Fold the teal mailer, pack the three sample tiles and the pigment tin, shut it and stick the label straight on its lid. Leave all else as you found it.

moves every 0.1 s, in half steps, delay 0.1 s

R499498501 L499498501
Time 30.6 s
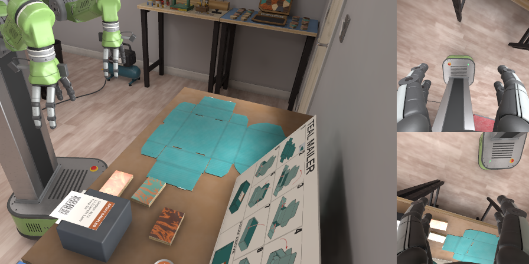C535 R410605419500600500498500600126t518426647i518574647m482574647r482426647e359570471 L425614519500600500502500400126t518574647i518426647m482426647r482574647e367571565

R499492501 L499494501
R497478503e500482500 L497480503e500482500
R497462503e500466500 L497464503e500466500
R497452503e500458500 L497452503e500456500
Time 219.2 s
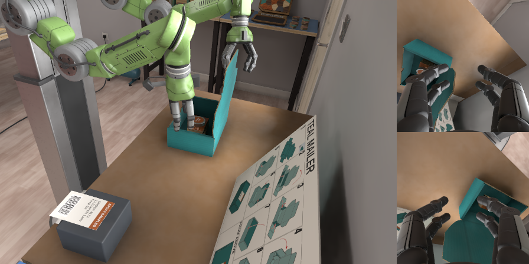C535 R497605415508598517474485596054t519465646i518535647m482535647r482466646e426573432 L547600500508595470596501527054t518535646i518465647m482465647r482535646e469563529

R542478445500456479500
R566482459497458476500
R583486473496462474500
R584488483494468476500
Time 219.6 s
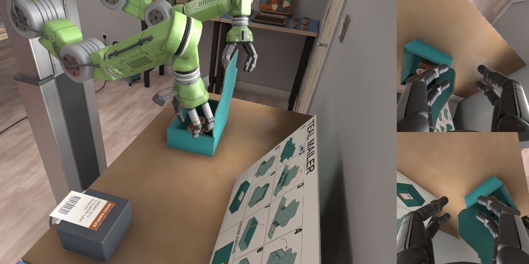C535 R509601404517596521443492582054t519465646i518535647m482535647r482466646e433570425 L547600500508595470596501527054t518535646i518465647m482465647r482535646e469563529

R554492491495482483500
R518496499
Re490464507
Re490462507
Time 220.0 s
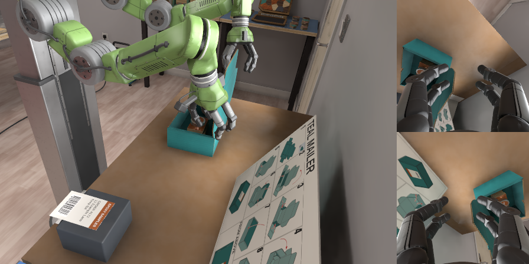C535 R519600403523595522433499575054t519465646i518535647m482535647r482466646e440569422 L547600500508595470596501527054t518535646i518465647m482465647r482535646e469563529

Re491460505
hold
hold
R499502499
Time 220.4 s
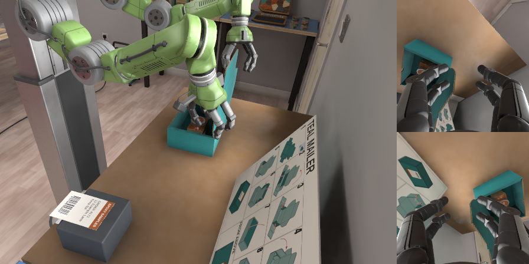C535 R518600403523595521434499575054t519465646i518535647m482535647r482466646e440570422 L547600500508595470596501527054t518535646i518465647m482465647r482535646e469563529

hold
hold
hold
R503496545501500501500 L481498461500502500500
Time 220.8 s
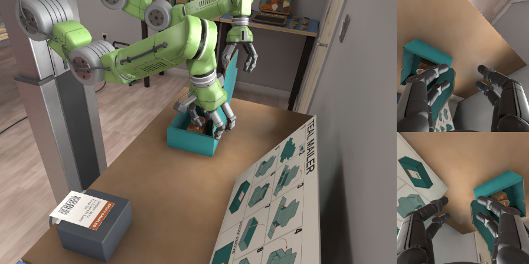C535 R519600403523595521434499575054t519465646i518535647m482535647r482466646e440570422 L547600500508595470596501527054t518535646i518465647m482465647r482535646e469563529

R514496587500502503500 L467498422501500501500
R519496596500512503500 L466496412503490503500
R519496580497524503500 L471496421504476502500
R510496556497540503500 L479496447504460502500
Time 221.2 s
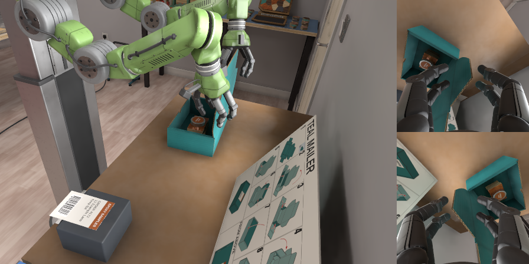C535 R522600418523595520439498579054t519465646i518535647m482535647r482466646e440571427 L541600485508596472595502532054t518535646i518465647m482465647r482535646e467565525

R500498533497552503500 L481498474503446500500
R489498518500558500500 L481498491501442499500
R482496513500558497500 L477498499497442497500
R479498516502558496500t499500501 L475498499497442497500
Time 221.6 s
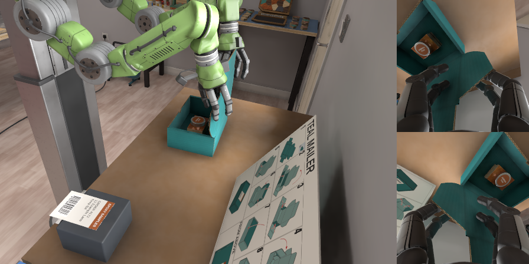C535 R522600425527596508473500596055t519464646i518535647m482535647r482466646e438574433 L538600480518596479576500566055t518536647i518465647m482465647r482535646e462568522

R481498520500558494500 L473498494499442496500t501499500
R486498526499554496500t500502500m500500499 L475498487499446496500t501498500
R491498529499550496500 L475498482497450494500
R496498531499542496500 L479498476497460494500t501497500m500499500
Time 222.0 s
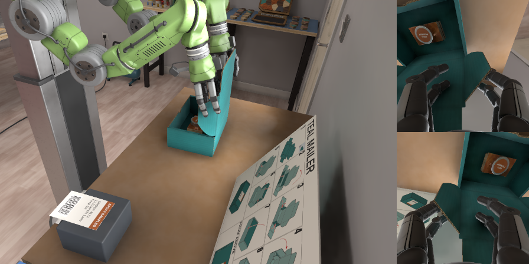C535 R518599429531595496513500599056t518463647i518535647m482534646r482466646e433578437 L533599478528595487543499590056t518537647i518465647m482466647r482535646e456572523

R498498534499532496500t500503499m500502500 L480498472499470496500m500498500
R501498534500520497500m500503501 L483498472499480499500t500496500
R502498526t500504500 L487498477499490499500m500497500
R496496498500494497500m500503501 L497496503497504497500t500496499
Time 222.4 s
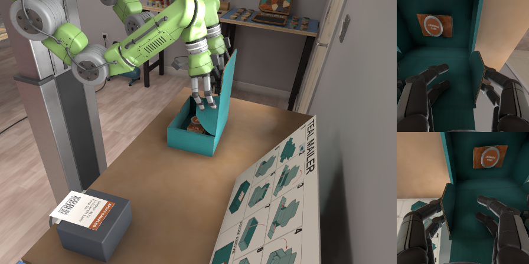C535 R519599435532594488532500595056t518463647i518535647m482534646r482465646e432579441 L530599473533594493525499597055t519536647i518465647m482466646r482535646e453573521

R489494470499482493500t501504500 L508494530497518494500t500496499
R485494457499472493500t501504499m500501500r500501500 L511496544497530494500
R481496455499466496500m500499500 L508496547497534494500m500501500
R467498454500470497500 L497496556497528497500m500501500
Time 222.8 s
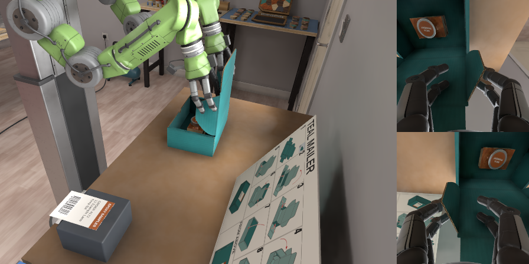C535 R517598429537593493518500598052t519467647i518535647m482536647r482465646e428581439 L532599479535593486539500592052t519533646i518465647m482464646r482535647e451574524

R447500453500478500500t500499500 L483498567500522500500t500501500
R430498455500484503500t500497501 L466498576503516503500t500502500
R425498462500490506500 L458498573505510506500
R447498478500496506500 L469498547
